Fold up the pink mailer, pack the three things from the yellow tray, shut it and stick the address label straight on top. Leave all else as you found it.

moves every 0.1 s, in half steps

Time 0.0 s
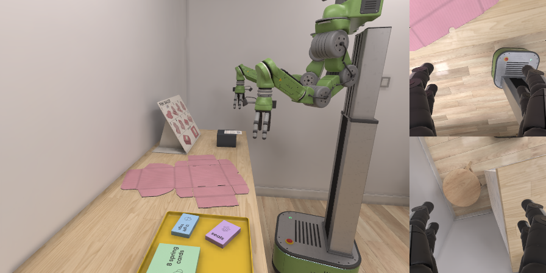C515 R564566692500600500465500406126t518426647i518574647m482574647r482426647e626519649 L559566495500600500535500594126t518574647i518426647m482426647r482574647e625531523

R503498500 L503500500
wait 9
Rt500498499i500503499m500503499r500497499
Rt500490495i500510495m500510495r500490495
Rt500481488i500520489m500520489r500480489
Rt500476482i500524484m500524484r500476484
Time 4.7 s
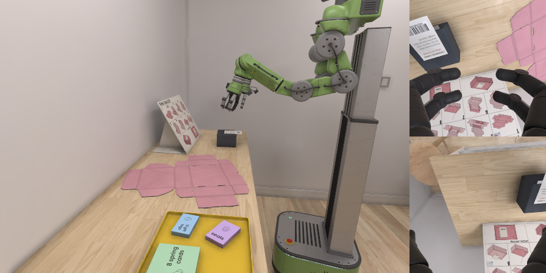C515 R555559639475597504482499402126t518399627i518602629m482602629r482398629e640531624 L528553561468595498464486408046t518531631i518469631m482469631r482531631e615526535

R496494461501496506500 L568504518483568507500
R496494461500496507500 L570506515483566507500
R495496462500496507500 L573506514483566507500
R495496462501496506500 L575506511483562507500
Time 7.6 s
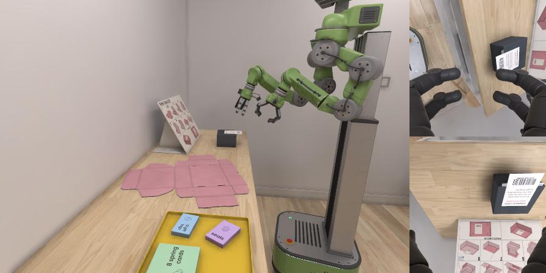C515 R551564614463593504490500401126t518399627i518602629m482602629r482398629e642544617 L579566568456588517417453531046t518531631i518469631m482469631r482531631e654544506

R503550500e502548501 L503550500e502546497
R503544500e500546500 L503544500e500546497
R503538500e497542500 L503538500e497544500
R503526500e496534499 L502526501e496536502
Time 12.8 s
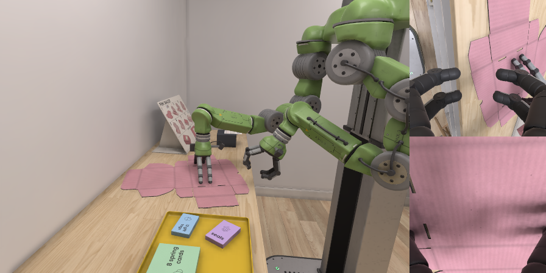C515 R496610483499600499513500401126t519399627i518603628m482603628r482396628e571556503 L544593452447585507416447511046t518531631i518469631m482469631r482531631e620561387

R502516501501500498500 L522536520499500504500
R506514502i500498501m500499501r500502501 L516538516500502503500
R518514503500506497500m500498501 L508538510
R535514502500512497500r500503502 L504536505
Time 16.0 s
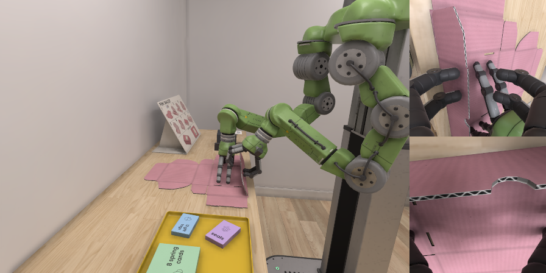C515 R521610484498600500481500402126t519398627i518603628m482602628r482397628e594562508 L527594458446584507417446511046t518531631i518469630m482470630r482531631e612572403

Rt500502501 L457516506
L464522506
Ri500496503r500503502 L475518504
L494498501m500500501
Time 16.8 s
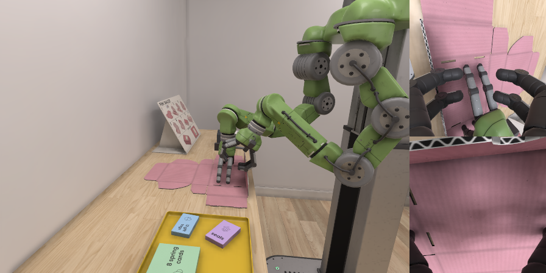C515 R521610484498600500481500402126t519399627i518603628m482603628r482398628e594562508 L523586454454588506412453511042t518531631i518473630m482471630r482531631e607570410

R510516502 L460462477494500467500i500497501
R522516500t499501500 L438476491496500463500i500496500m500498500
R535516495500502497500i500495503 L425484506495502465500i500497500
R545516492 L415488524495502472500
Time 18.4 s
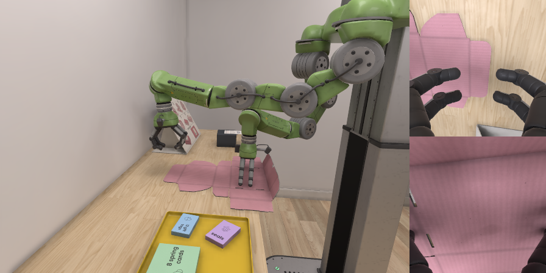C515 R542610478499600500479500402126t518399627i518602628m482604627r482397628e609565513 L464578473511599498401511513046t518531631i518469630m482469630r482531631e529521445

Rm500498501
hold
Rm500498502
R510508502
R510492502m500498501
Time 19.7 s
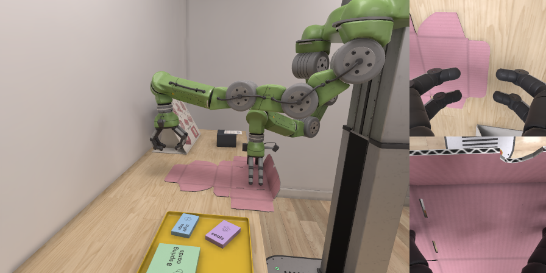C515 R550608478500600500486500401126t518399627i518602629m482603628r482398629e615564516 L465579473510599499401510513046t518531631i518469630m482469630r482531631e530522445

R504520498500500507500
R503514500503500519500 L503502500
R503514500506500526500
R502514501504500529500m500499501
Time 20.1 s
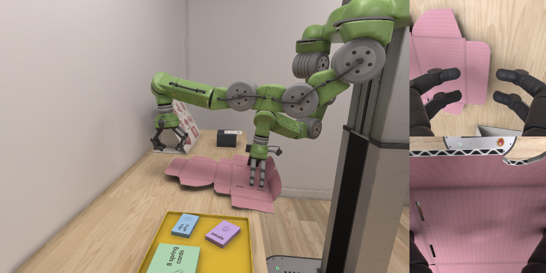C515 R550610478487599501487500401126t518399627i518602629m482603628r482397628e619567520 L465580474510599499401510513046t518531631i518469630m482469630r482531631e530523445

R502514501503500527500i500501500 L498500499
R500512500505500521500
R500512500504500512500m500498501 L500502500
Ri500498502r500501501
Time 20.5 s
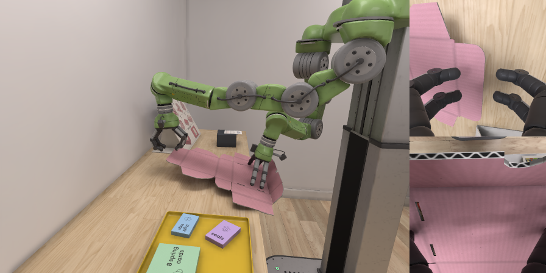C515 R550610478471596504487500401126t518399627i518605627m482603628r482397628e624568525 L465580474510599498401510513046t518531631i518469630m482469630r482531631e529523445

R500510500500500500500i500497502r500502501
Ri500497502m500499501
Ri500497502
Rt501501500i500496502
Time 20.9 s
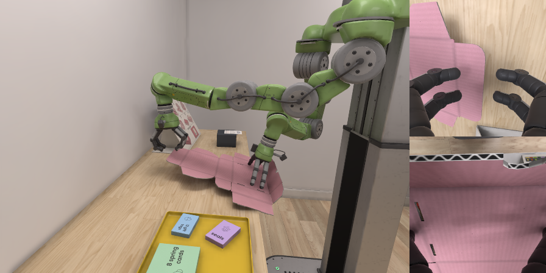C515 R550610478471596504487500401126t518399627i518604627m482603628r482397628e624568526 L465580474510599499401510513046t518531631i518469630m482469630r482531631e529523445

Ri500496502
Ri500496502 L500498497
Rr500502501
Rt500499500m500498501
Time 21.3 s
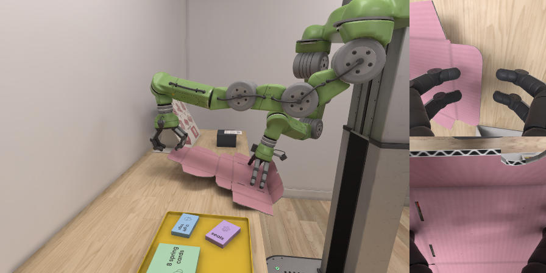C515 R550610478471596503487499401126t519400627i518601629m482603628r482397628e624568526 L465580473510600499401510513046t518531631i518469630m482469630r482531631e529523445

hold
Ri500499500
hold
L503502500
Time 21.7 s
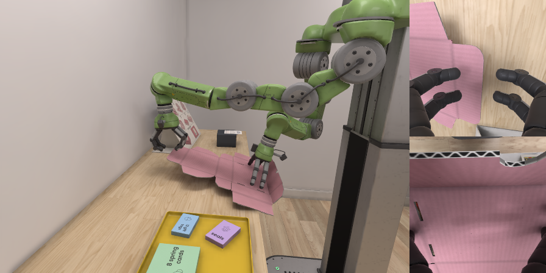C515 R550610477471596503487499401126t519398627i518601630m482601629r482397628e624568526 L465580473510599499401510513046t518531631i518469630m482469630r482531631e529523445

Ri500500499r500502502 L513518499500502497500
Rt499501500i500501499m500501499 L522532500
L523540499500500497500
R499510504 L524540497
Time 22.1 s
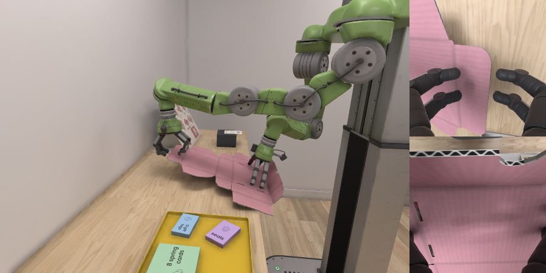C515 R550610477471596503487499401126t519399627i518601629m482601629r482396627e624568526 L468584473511599498402511514046t518531631i518469630m482469630r482531631e532527444

R502500504i500501499m500501499r500504503 L528526495
R506490502i500501499 L528512495
R509478501r500503502 L519502497
R509470504r500500499
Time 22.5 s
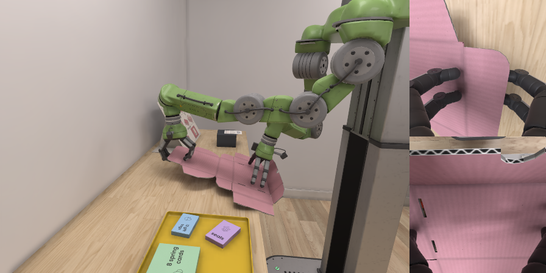C515 R551608478471596504487500401126t518400627i518601629m482601629r482400630e624567526 L473590473512599498402512514046t518531631i518469630m482469630r482531631e537533443

R498472523499500492500r500498499 L504498498
R488480548498502482500i500501499r500497498
R483484566498502479500
R484488579498500479500
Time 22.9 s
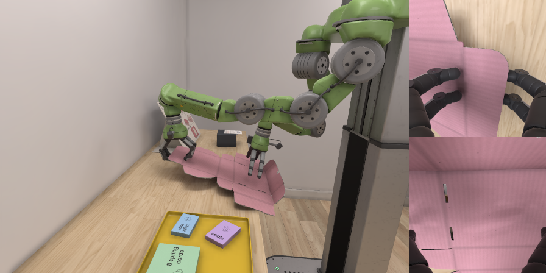C515 R549603487482598502486499401126t518400627i518601629m482601629r482398629e625564522 L473590473512599498402512514046t518531631i518469630m482469630r482531631e537533443

R492496585498500482500
R498508579500502486500
R498528555501502488500e497490483 Le499502502
R496544527501500488500 L503498500
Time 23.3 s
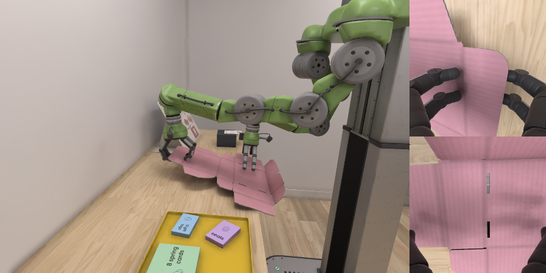C515 R548605503494600500485499401126t518400627i518601629m482601629r482398629e625561517 L473590473512599498402512514046t518531631i518469630m482469630r482531631e537533443

R496542509500500490500 L506496499503500507500
R496534502500500493500 L508490499502500514500
R500522500501500496500 L512486496502500518500
Rt500499500 L514484498504500522500
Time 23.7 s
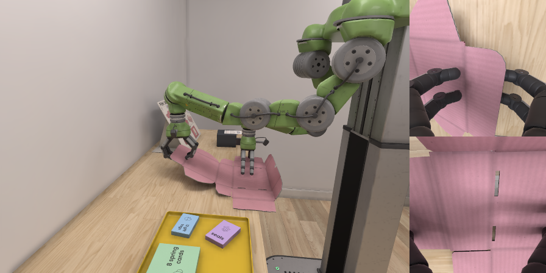C515 R547610504499600499486499401126t518399627i518602629m482602629r482396627e622562516 L475588472503600500401503514046t518531631i518469630m482469630r482531631e542538442

Ri500501499r500502501 L516484499504500525500
Rm500501499r500502502 L518480498503500527500t500499500
L528466495502500526500
Rr500503502 L536452494502500521500
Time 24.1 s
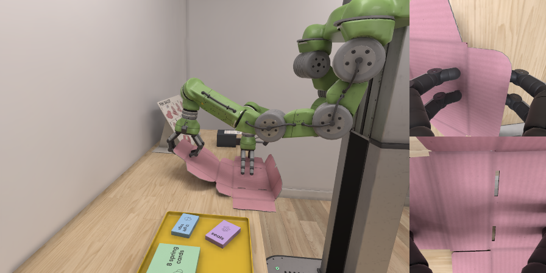C515 R547610504499600499486499401126t518398627i518602629m482602629r482396627e622562516 L479582472483598502402483514046t518531631i518469630m482469630r482532631e554547438

L538450495503500517500
Rr500504503 L534456497502500514500r500499499
Rt500501500i500501499m500501499 L520476499
L506494499499500502500t500499499r500498499
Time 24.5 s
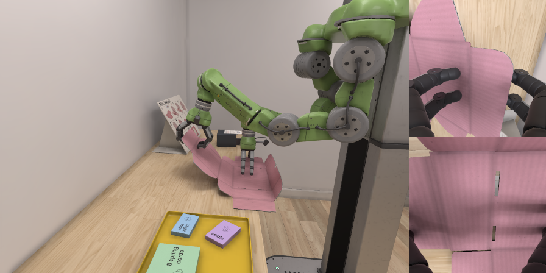C515 R547610504499600500486499401126t518399627i518602629m482602629r482397628e622562516 L486573471472596504405472513046t518531631i518469630m482469630r482532630e563549436

R502520501i500501499r500504503
L497500500r500498500
hold
hold
Rr500504503 L497500500
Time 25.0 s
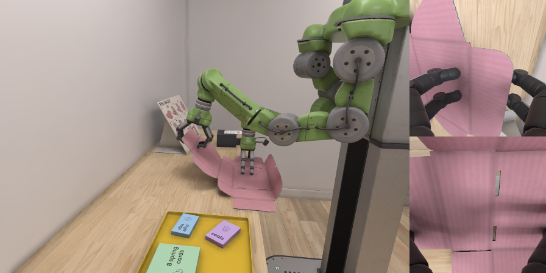C515 R547610505499600500486500401126t518399627i518603628m482603628r482397628e622562516 L486573471472596504405472514045t518531630i518469630m482469630r482531630e562549436

hold
L497502500
Rt500499500
Lr500501500
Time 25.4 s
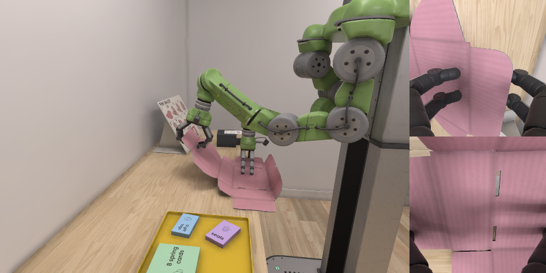C515 R547610505499600500486500401126t518399627i518603628m482603628r482397628e622562516 L485573471472596504405472513045t518531630i518469630m482469630r482530630e562549436

hold
R497520500r500505503 L502492501t500499500i500505500m500505500r500499500
R488520504 L507482500500500503500r500499500
R477520506 L509472501501500506500i500505500m500505500
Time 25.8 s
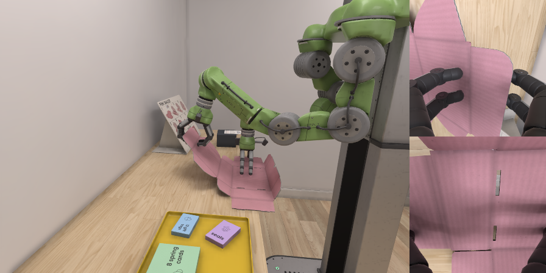C515 R545610505499600500486500401126t519398627i518603628m482603628r482398628e621562515 L487571471471596504405471513041t518530630i518473630m482473630r482530631e563548436

R468518507t500501500 L506468502501500506500i500505500m500505500
R463520508i500499501m500499501r500504503 L504466501501500506500i500505500m500505500
R460520509 L506466502500500507500i500505500m500505500
R457518509 L509464501501500508500i500505500m500505500
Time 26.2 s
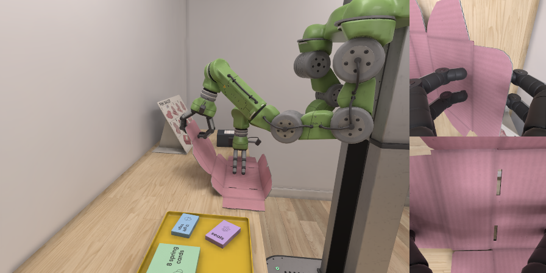C515 R538610506499600501485500401126t519399627i518604627m482604627r482398629e614563514 L488564471466594505407466513036t518530631i518478630m482478630r482530631e565546436

R456518511 L512464501501500508500i500505500m500505500
R456518511498498499500i500497502m500497502 L514466500501500508500i500505500m500505500
R456518511i500496503 L517470500501500508500i500505500m500505500
R454518510m500497502 L520474499500500507500i500505500m500505500
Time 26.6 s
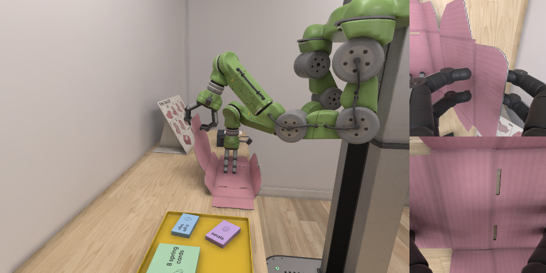C515 R528610508499600500486500401126t519399627i518603628m482603628r482398629e604563513 L492555471459591506410459513029t518530631i518484630m482484630r482530631e568545435

R454520510m500497502 L520478499500500507500t500503501i500505500m500505500
R456520511500500497500e476508500 L520484499501500508500i500505500m500505500e528500491
R459520510i500497503r500504503 L520490499501498508500i500505500m500505500
R462520510t499500500 L520494499500498507500t500501501i500505500m500505500r500500499
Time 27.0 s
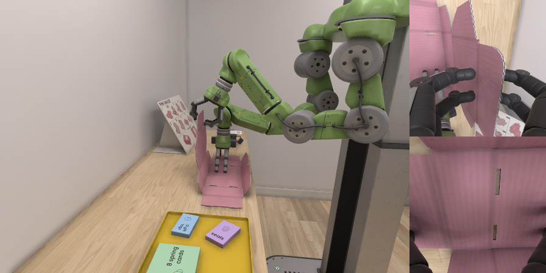C515 R518610510499600500487500401126t519399627i518604627m482603628r482398628e595562513 L497552470453588507413453511026t518533632i518490631m482490630r482531631e574545433

R464520509i500496503 L517498500500500507500i500505500m500505500
R467520509 L514500500501500506500i500505500m500505500
R473518508 L512502501501500506500t500499500i500501499m500501499r500497499
R482518505i500496503 L509504501t500495499i500504497m500504497r500492498
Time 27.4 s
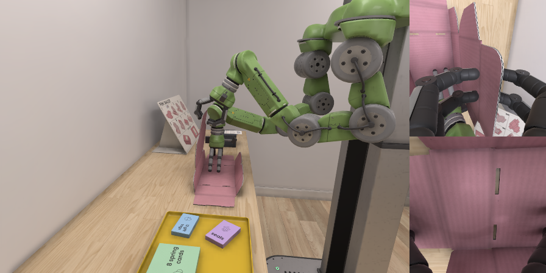C515 R512610511499600500487500401126t518399627i518603628m482602628r482398628e588561513 L500551470449586507415449511022t518533632i518494630m482494630r482531630e578548432

R491520503i500496503 Lt500493498i500507494m500507494r500488496
Ri500496503m500498502 L500502500t500493498
Lt500495498i500506497m500505497r500492498
Lt500492497i500509499m500509499r500489498
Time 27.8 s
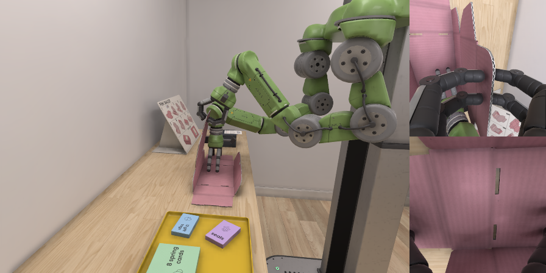C515 R511610511499600500487500401126t518399627i518603628m482603628r482397628e587561513 L501552470449586507415449511006t518524630i518502625m482501625r482520627e579549431

Lt500492498
Ri500495503 Lt500493498i500507499m500507499r500490498
Rt501500500 Li500506498r500489497
Li500506497m500506497
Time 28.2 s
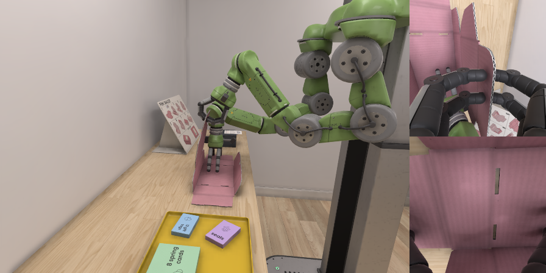C515 R511610511499600500487500401126t518399627i518602629m482603628r482397628e587561513 L501551470449586507415449511001t518521629i518504627m482504627r482520630e579548431

Ri500496503m500497502 Lr500489495
R499520502 L494504501
R496520502m500497502 L491504503t500496498 B498500500
R492520501 L488506504 B495500500
R488520504 L485506504 B493500500
